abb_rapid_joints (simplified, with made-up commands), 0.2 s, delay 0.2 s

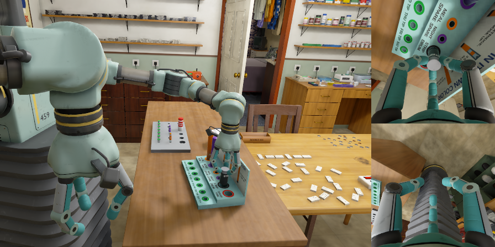R joints 135 62 -123 121 -102 104 1, 391 -323 302, 1 0 -100, -95 -32 -1, 43, tips 0 -29 147, 26 15 147, -25 15 146. L joints 80 26 -86 68 -131 104 91, 609 187 104, 0 0 -100, 13 99 0, 25, tips 0 22 146, 17 -9 146, -17 -11 146. Torso joints 477. Base. Camera 579 -617 592, -14 92 -37, 98 17 4
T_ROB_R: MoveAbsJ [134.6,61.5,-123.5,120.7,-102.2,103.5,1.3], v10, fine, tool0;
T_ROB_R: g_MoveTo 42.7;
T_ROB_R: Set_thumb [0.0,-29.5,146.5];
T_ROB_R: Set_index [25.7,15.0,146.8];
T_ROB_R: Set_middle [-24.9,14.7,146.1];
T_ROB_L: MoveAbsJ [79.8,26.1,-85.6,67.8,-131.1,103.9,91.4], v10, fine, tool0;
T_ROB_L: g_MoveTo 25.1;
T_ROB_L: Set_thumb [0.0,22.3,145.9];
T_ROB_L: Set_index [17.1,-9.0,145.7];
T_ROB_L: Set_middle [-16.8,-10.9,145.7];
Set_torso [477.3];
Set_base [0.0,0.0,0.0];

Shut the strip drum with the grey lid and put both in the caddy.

T_ROB_R: g_MoveTo 42.9;
T_ROB_R: Set_thumb [0.0,-29.2,146.5];
T_ROB_R: Set_index [25.9,15.2,146.9];
T_ROB_R: Set_middle [-25.0,14.9,146.1];
T_ROB_L: MoveAbsJ [79.4,25.8,-85.8,67.9,-131.6,103.5,92.0], v10, fine, tool0;
T_ROB_L: g_MoveTo 9.8;
T_ROB_L: Set_thumb [0.0,11.4,141.1];
T_ROB_L: Set_index [3.2,-2.8,138.8];
T_ROB_L: Set_middle [-2.1,-1.3,137.6];
Set_base [0.0,-0.1,0.0];
